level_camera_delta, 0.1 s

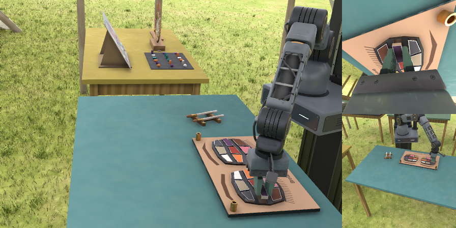R 274 595 911, 0 100 0, -100 0 -5, 18. Base. Camera 1441, 2 40 92, 100 -5 0

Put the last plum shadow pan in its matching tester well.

R499502499500500500482 B500500500
